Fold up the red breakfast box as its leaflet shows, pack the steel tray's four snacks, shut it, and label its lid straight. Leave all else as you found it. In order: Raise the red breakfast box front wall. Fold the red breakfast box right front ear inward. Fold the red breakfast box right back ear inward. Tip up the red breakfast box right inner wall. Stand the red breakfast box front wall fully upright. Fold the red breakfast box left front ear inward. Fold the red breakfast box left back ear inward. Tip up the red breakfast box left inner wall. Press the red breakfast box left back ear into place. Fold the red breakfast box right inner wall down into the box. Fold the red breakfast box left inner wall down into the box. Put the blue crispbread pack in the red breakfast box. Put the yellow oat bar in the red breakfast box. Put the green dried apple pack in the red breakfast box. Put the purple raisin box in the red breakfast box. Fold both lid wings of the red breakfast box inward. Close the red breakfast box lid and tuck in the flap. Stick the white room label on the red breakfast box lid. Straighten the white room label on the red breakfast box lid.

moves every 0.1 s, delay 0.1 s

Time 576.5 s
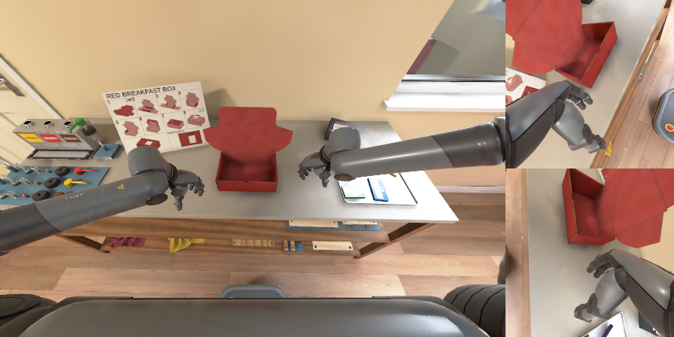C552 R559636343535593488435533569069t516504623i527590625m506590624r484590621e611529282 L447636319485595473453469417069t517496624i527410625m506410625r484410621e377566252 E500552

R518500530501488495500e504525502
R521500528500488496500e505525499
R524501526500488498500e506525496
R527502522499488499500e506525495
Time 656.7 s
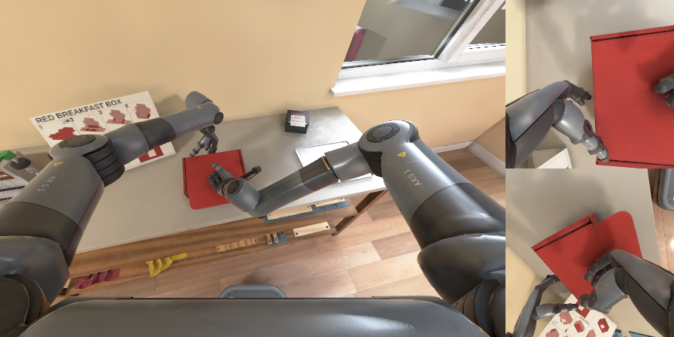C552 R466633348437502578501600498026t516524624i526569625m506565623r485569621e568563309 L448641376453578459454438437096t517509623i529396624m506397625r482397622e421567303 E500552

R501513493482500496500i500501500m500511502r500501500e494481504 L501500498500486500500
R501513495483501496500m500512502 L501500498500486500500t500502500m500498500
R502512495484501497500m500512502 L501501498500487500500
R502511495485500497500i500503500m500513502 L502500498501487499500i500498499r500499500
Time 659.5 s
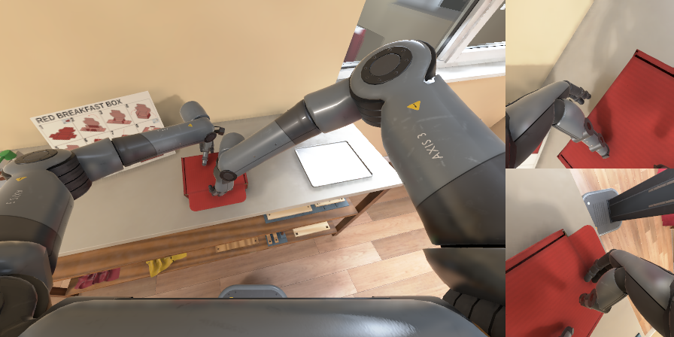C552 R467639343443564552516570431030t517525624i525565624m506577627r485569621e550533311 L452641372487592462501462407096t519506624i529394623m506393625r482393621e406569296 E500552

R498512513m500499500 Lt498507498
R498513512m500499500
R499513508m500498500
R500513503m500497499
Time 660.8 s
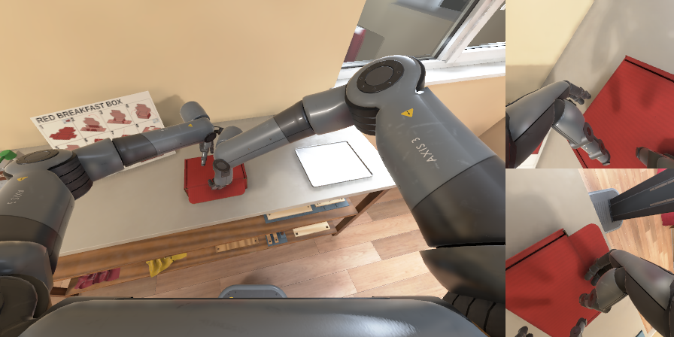C552 R466639349443564551516570430028t517525624i526570625m506569625r485569621e551537312 L452641373487592462501462407096t517513622i529394623m506393625r482393621e407569296 E500552

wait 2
Ri503529500 L495498508501506499500t500499500r500501500
Ri503528500 L491494513503512498500r500502500
L488491515503516498500t500494502i500503501m500501500
R501513501 L488492515503517497500t500490503i500506502m500504500
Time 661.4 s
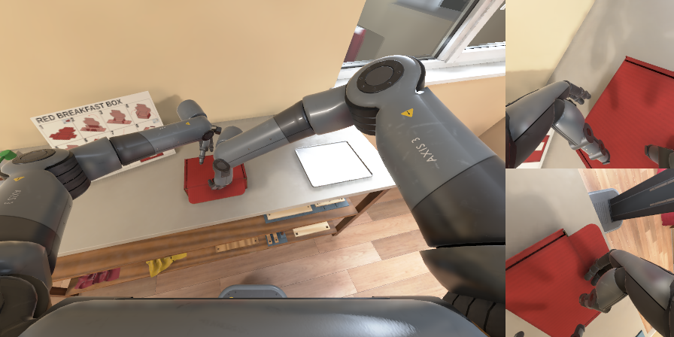C552 R466639349443564551516570430027t517525624i526569625m506569625r485569621e551537312 L450640375485593466492464407096t517512622i529394623m506393625r482394621e406568295 E500552

R501507500i503528500 L489493515503517497500t500493502i500505502
R501500498 L490495513504517497500t500499501i500501501m500502500r500501500
R502495492501500500500e499485498 L492496509504518497500t500505499i500498500r500502500e493494497
R504492484503500500500t500499500m500501500r500501500 L494498505504517497500t500504499i500498500r500502500
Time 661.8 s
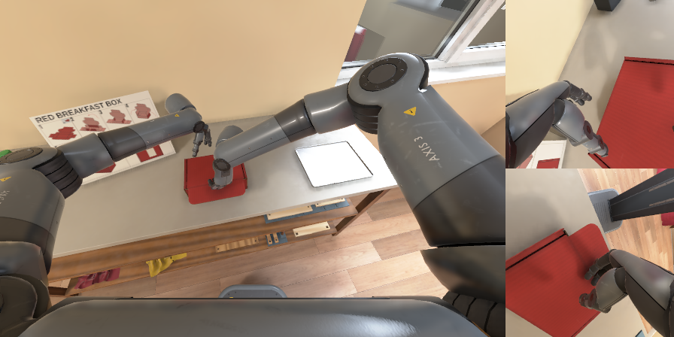C552 R466637348443565551516570430029t517525624i526573626m506569625r485569621e552536310 L446636380481595475467470410090t517505624i529399625m506397625r482395621e404566293 E500552

R506492477504500501500i502519498 L496499503504517497500
R507493475505500501500t500498500i501512498m500502500r500502500 L496500502504517497500i500501500m500501500r500502500
R506492476505500501500i500498499e496474492 L497502502503517497500
R506492475505500501500t500501499i501507498r499507500e508486496 L497502502503517497500t500499500i500501500m500502499
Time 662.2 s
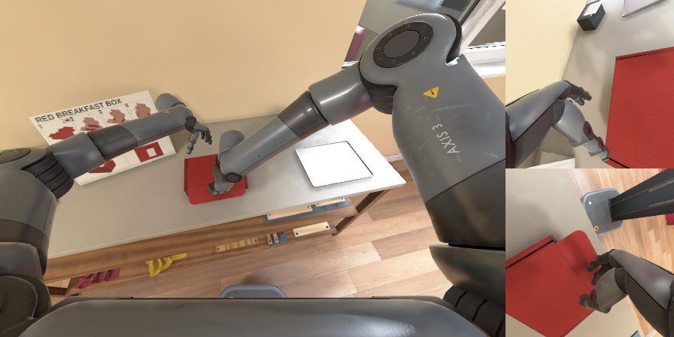C552 R468633340443561555515574434041t517524624i528594625m506570625r485570621e550524308 L444635383480597486444477421095t517509623i529398625m506397625r482397622e401565292 E500552

R506492473506500501500t501514496i500495501m500497498e521500501 L497502502504518497500t500496501i500503501m500500499
R507491472507500502500t502519494i499491501m500496498 L497501502504518497500t500490502i500507501m500502500r500502500
R507490472507500502500t503526490i499480501m500493497 L498501501503517497500t500499500i500501500
R507489474508500502500t499486502i500501499m500505501r500497500 L497502502503517497500i500500499m500503500
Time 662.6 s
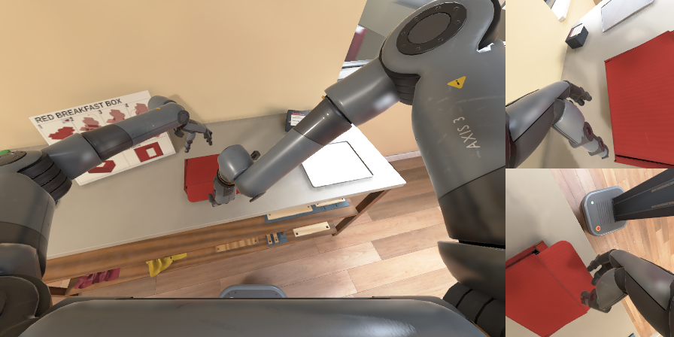C552 R471629328442555560514579441029t518534621i528591625m506568623r485576621e558523307 L442636384482598496424484437089t517505624i528401625m506398624r483399621e401566291 E500552

R505483478511500503500t498479505i500501499 L497502502504518497500t500499500i500498500m500502500
R503478485514500503500i500499499 L496502502504518497500t500501500i500500499m500502500r500501500
R500477493513500503500i499489500 L496501502504517497500i500501500r500502500
R499481498511500503500i499488500 L497501501503517497500t500501499m500501500
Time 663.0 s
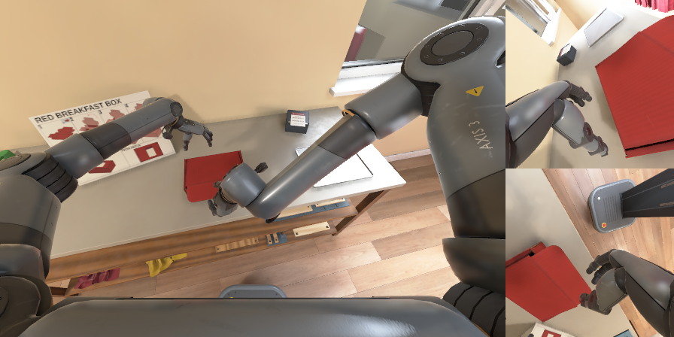C552 R473623319440545566511587451037t517526622i527587625m506572624r485574621e567527308 L441637385487599504411490456086t517504624i528401625m506401624r483400621e402568291 E500552

R499489500507500502500t501507499i500498500m500498500 L497502502503516497500t500496500i500501500m500502500
Rt500499500i500499500m500500501 L497502502503514497500t500500499m500501500
Rt500501500i500498500m500499500 L498501501502508499500t500501500
R500500500t500496501i500496500m500501500 L500500500501503500500t500502500
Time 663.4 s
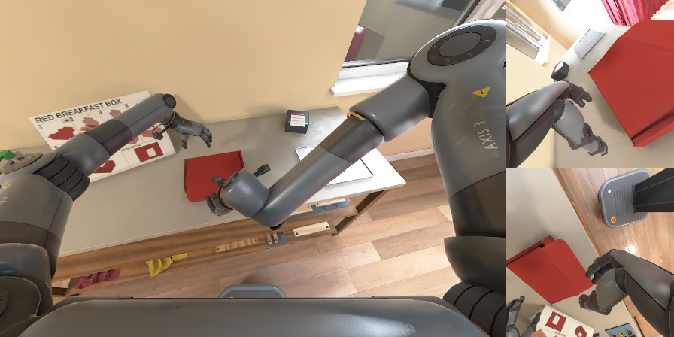C552 R473616319439534572508593464034t517524623i526577625m506572625r485573621e568527307 L440637386494599512402497481083t517502624i528403625m506403624r483402621e406570293 E500552

hold
hold
hold
hold
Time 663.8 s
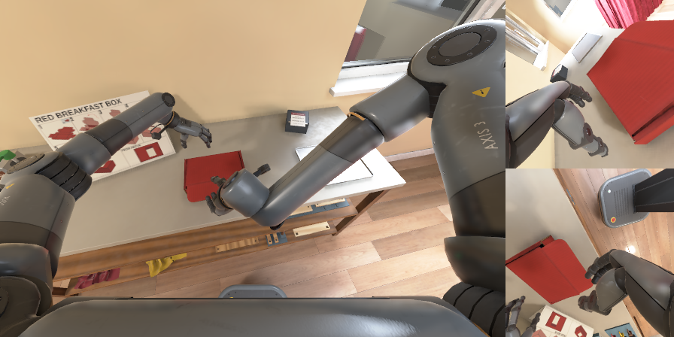C552 R473616319439534572508593464036t517520624i526573625m506573625r485573621e568527307 L440637386494599513401497483085t517504624i528403625m506403624r483402621e406570293 E500552

L499499500
R501501500 L500498499
L500498498
hold
hold
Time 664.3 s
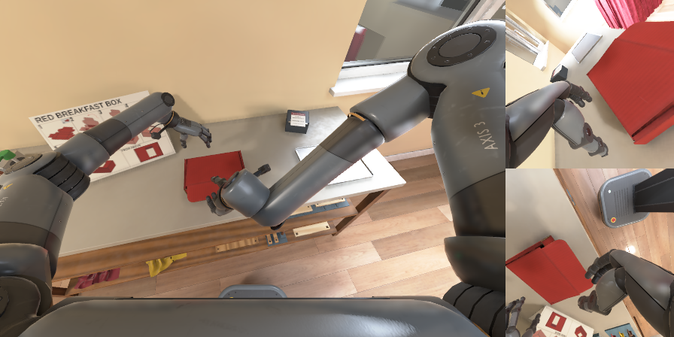C552 R473616319439534572508593464036t517520624i526573625m506573625r485573621e569527308 L440637385494599514401497483085t517504624i528403625m506403624r483402621e405570293 E500552

R500512499502500500500t500501500i500499500r500499500 L501508498
R500525498504500501500t500502500i500498500m500499500r500498500 L501515496
R501536496505500501500t500505499i500498500 L501519495e500504498
R501543495507500501500t500502500i500498500m500498500r500498500 L501519495
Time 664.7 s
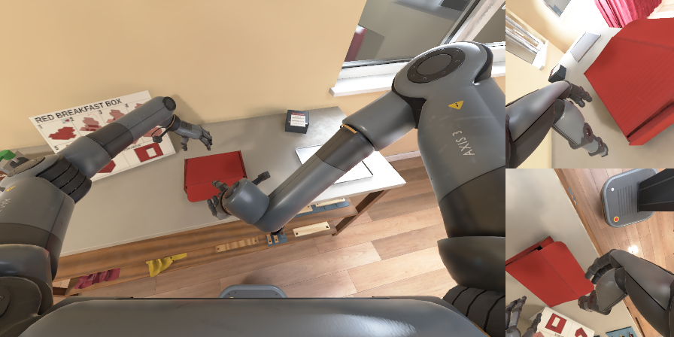C552 R473623319439530573507594467034t517522624i526572625m506572625r485572621e568533309 L440641384494599513402497483085t517504624i528403625m506403624r483402621e405571293 E500552

R501546494507500502500t500505499i500498499 L500517495
R500544495507499502500t501510498i500494499m500497499r500498500 L500515495
R499535501508499502500t500502500i500499500m500499500 L500509496
R498525509508500502500t500506499i500496500m500497500
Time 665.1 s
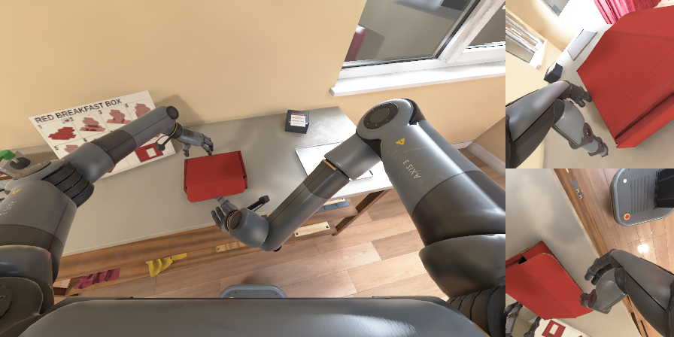C552 R473642317438521576505597478024t518529622i525568624m506570624r485570621e565553310 L440648382495599513402497483085t517504624i528403625m506403624r483402621e406574292 E500552

R497513516506500501500t499497501i500502501m500500501
R496504521506500501500t499496501i500500501m500499500r500499500 Li500499500
R496500523506500501500
R496498521505500501500t500499501i500498500m500497500r500497500
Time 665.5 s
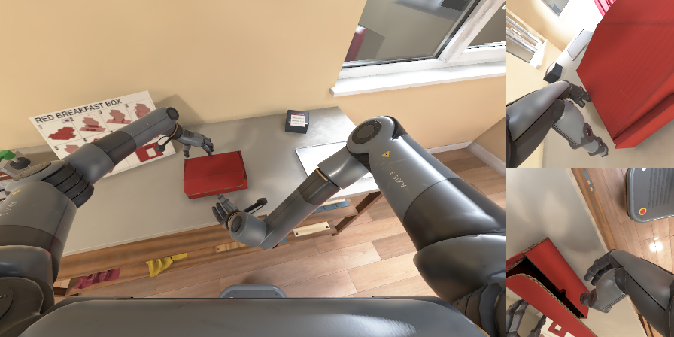C552 R472646323438512577503599487024t517528623i525568625m506569625r485569621e563562309 L440648382495599513402497483085t517504624i528403625m506403624r483402621e405574291 E500552

R496495517504500501500t501505499i500496499m500498500
R497493512503500501500t500502500i500496500
R499490507t500502500i500498500m500499500r500496500
R500488505t501511497i500494498m500496499r500495500
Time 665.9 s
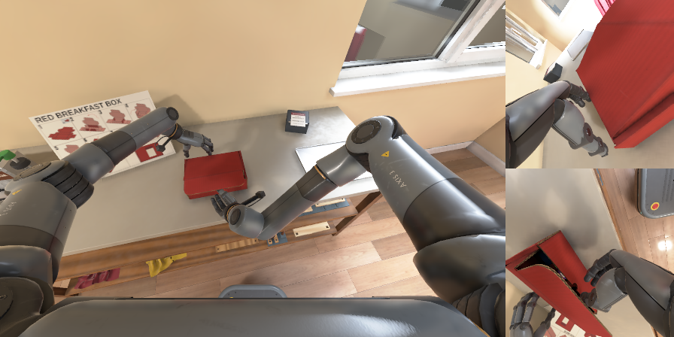C552 R470644331438506578502600493021t517529623i525565625m506567625r486567621e563562309 L440648382495599513402497483085t517504624i528402625m506403624r483402621e406574291 E500552

R499486504498500499500t500501500i500497500m500498500r500498500
R499483504497500499500t500503500i500497500m500495500r500497500
R498482504496500499500i500501500m500499500
R499482505495500499500t501512497i500494498m500496499r500497500 Li500501500
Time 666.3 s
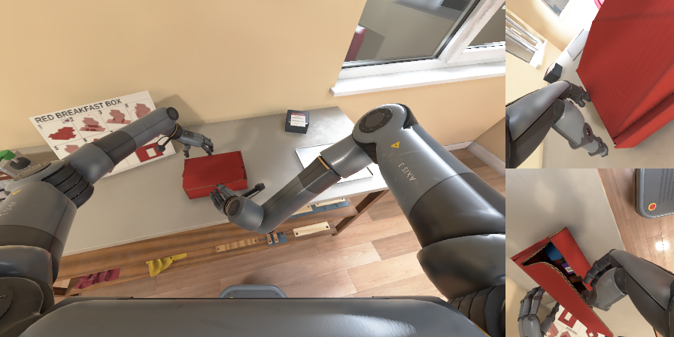C552 R470637333438509578503599490013t517533623i525561624m506563625r486563621e564556310 L440648382495599513402497483085t517504624i528402625m506403624r483402621e406574291 E500552

R499483505495500499500t503524491i499487495m500493497
R499484505496500499500t504531485i499483493m500490496
R499490503t503522489i499487495
R499497501499500500500t502511495i499491497m500497500
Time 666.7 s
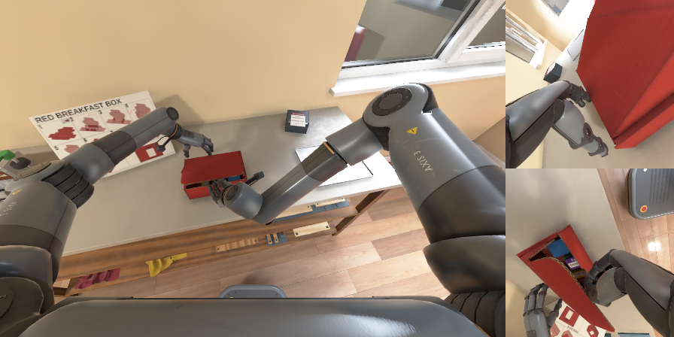C552 R469631335438515577504599484000t517548618i524556622m506556622r486560621e565547311 L440648382495599513402497483085t517504624i528403625m506403624r483402621e405574291 E500552

R500500500t502503499i500495499m500500501
Rt500484505i500505502m500505503
Li500499500
Rt499485504
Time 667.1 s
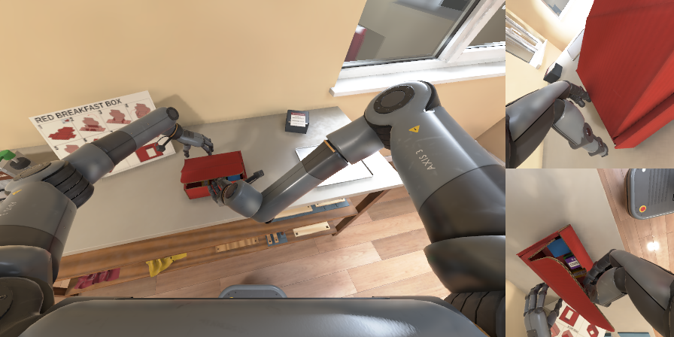C552 R469631335438516577504598483000t517545620i524557623m506556623r486560621e565546311 L440648382495599513402497483085t517504624i528403625m506403624r483402621e406574291 E500552

Rt499493502
hold
hold
R497507497499500500500t501503500i500499500m500499500r500499500
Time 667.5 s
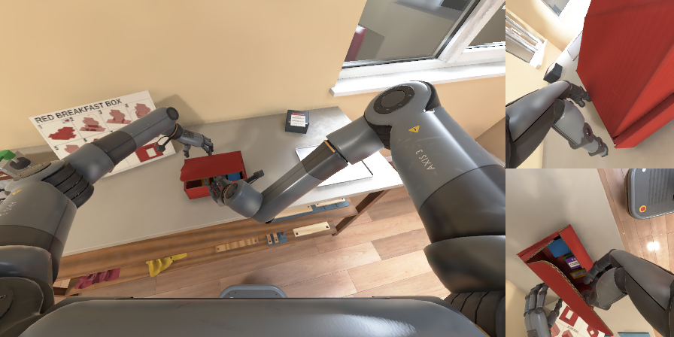C552 R469631335438516577504599483013t516532624i525561625m506560625r486560621e565546311 L440648382495599513402497483085t517504624i528402625m506403624r483402621e406574291 E500552

R494515493498500500500t501511497i500495498m500497499r500497500
R492520492498500499500t503522492i499489496m500494497
R492521493497500499500t500502500i500499500m500498500
R493522496497500499500t500499501i500502501 Li500501500
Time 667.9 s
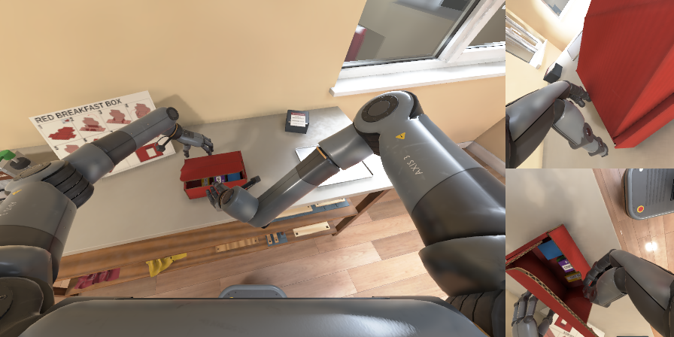C552 R466637333438518576505598481000t518544620i524555623m506556623r486558621e562550311 L440648382495599513402497483085t517504624i528402625m506403624r483402621e405574291 E500552

R494521499497500499500t500494502i500503501m500502501r500499500
R495521501496500499500t500496502i500499501m500500501
R496520503496500500500t501506498i500496499m500498499r500496500
R497517505497500500500t500499501i500500501m500499500r500497500
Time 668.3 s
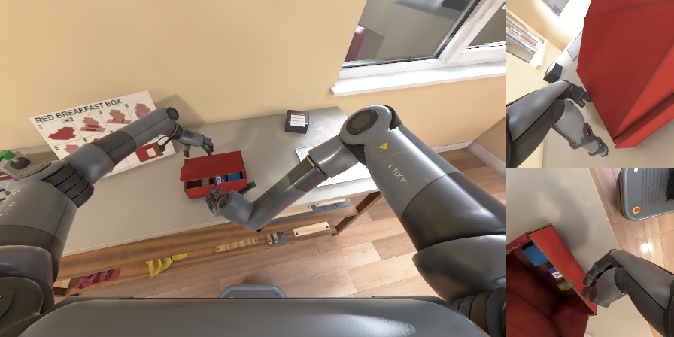C552 R464647332438523575506597476003t517538623i524558624m506557624r487557621e558557310 L440648382495599513402497483085t517504624i528403625m506403624r483402621e405574291 E500552

R497514506t500503500i500496500m500495500r500495500
R497508508499500499500m500496501
R497503508t499502501i500495500
R498501508t500508498i500495498m500498499 Li500499500
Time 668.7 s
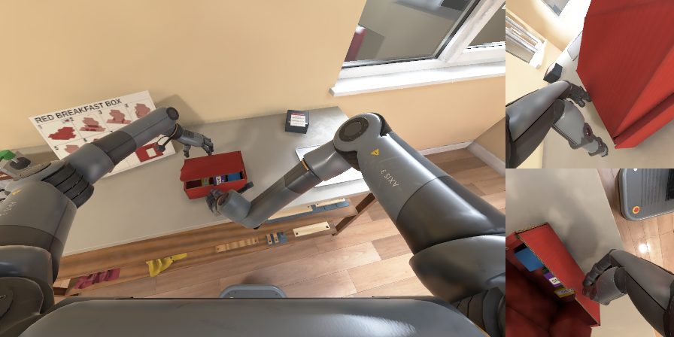C552 R462652335438525575506596473000t517541623i524554625m506553625r487552621e556560310 L440648382495599513402497483085t517504624i528403625m506403624r483402621e405574291 E500552

R499501507t503522491i499487495m500494497
R500500505t506535481i498479490m500489494
R500500504t506534481i498479490
Rt507535479i498477488m500489494
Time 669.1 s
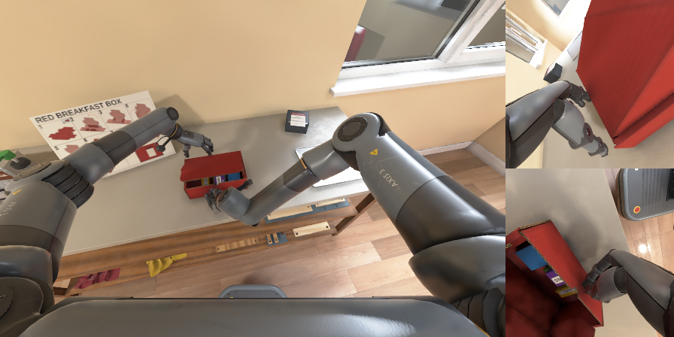C552 R462652337438525575507596473000t516546622i524552625m506551624r487551621e555560310 L440648382495599513402497483085t517504624i528402625m506403624r483402621e405574292 E500552

hold
Rt507532480i498478488
Rt507531481i498479489m500489494
Ri498478489 Li500501500
Rt508532480i498478488
Rt506526486i499482491m500491495
Rt504518490i499487494m500494497
Rt503511494i499491496m500496498
Rt502505497i500496498m500498499
R500500503t501498500i500500501m500501501
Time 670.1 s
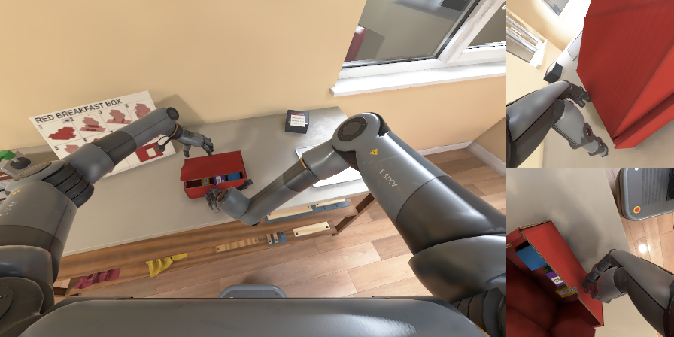C552 R462652337438525575507596473000t515546622i524552624m506552624r487551621e555560310 L440648382495599513402497483085t517504624i528403625m506403624r483402621e405574292 E500552

R499500505t500498500 Li500499500
R499499506t500499499i500501500 L500501500
R499497507500500500500 L500501501
R499494507 L500501502
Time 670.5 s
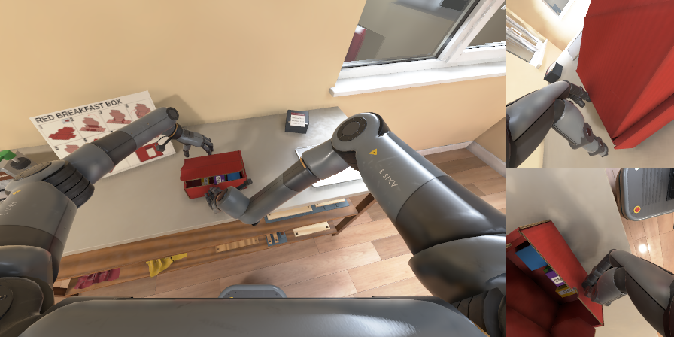C552 R461652338438525575507596473000t515541622i524551625m506553625r487551621e555560310 L440648383494599514402497482085t517504624i528403625m506403624r483402621e406574292 E500552

R499491507499500500500t501506499i500499499m500499499 L500502503
R499488507499500500500t503520492i499490495m500494497 L500502503
R499487507499500500500t506533483i499482490m500490494 L500502503
R499489507499500500500t507536480i498480488m500488494 L500502502
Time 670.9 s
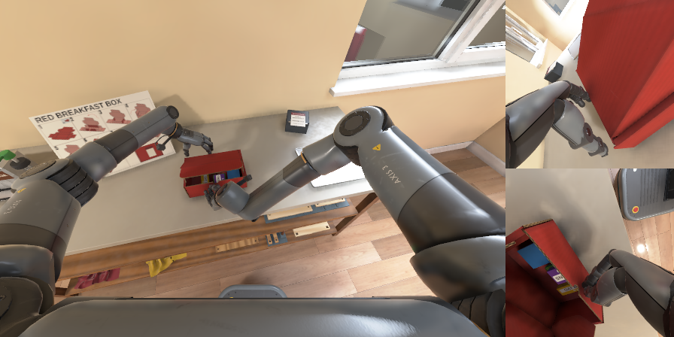C552 R461649339438527574507595471000t515543622i524551625m506552625r487551621e555557311 L440648384495599514402497482085t517504624i528403625m506403624r483402621e407574293 E500552

hold
Rm500487493
L501502498
Rt507528483i498480490m500487493
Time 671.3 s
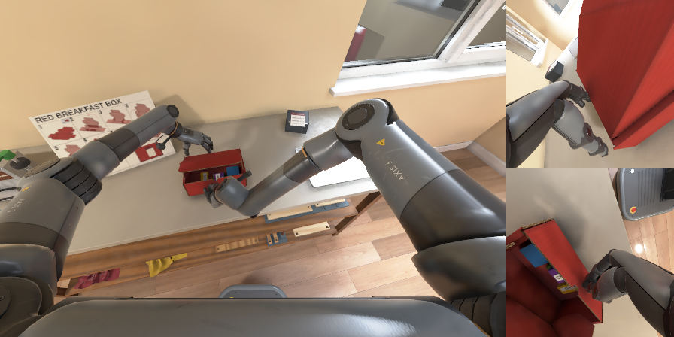C552 R461647340438528573507595469000t514549620i524551624m506554626r487551621e555554311 L440648385495599514402497482085t517504624i528403625m506403624r483402621e409574294 E500552

R499497505t506521488i499485493m500489495 L501502499
R499493506500500500500t504514492i499489495m500492496 L500503501
R498489509499500499500t503507496i499493497m500494497 L500503503
R498486511498500499500t502499499i500497499m500497499 L500504504
